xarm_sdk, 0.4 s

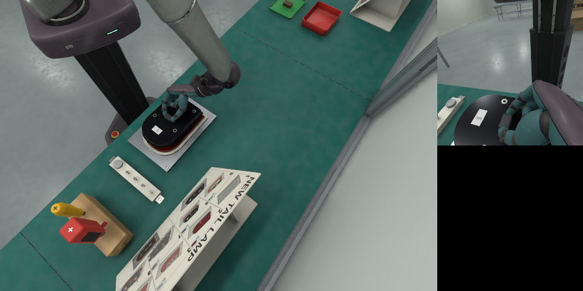R 358 134 94, 28 -65 -71, -91 -40 0, 10, tips 16 29 124, 15 64 125, 6 45 63, -10 43 56, -22 42 51. Base. Camera 773 98 753, -34 18 -92, 47 88 0
arm.set_servo_cartesian([357.5, 133.7, 94.2, 179.8, -45.0, -66.0])
arm.set_gripper_position(90)
arm.move_thumb(15.8, 29.3, 124.2)
arm.move_index(15.0, 64.3, 125.3)
arm.move_middle(6.0, 44.7, 62.7)
arm.move_ring(-10.4, 43.0, 55.7)
arm.move_little(-21.8, 41.7, 50.7)
base.move(0.0, 0.0, 0.0)

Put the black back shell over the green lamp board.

arm.set_servo_cartesian([357.6, 134.4, 89.0, 179.4, -42.7, -65.2])
arm.set_gripper_position(0)
arm.move_thumb(17.4, 51.1, 117.1)
arm.move_index(18.9, 41.7, 117.5)
arm.move_middle(6.0, 44.9, 62.8)
arm.move_ring(-10.6, 43.3, 55.6)
arm.move_little(-21.4, 41.7, 50.6)
base.move(-0.2, -0.1, 0.0)
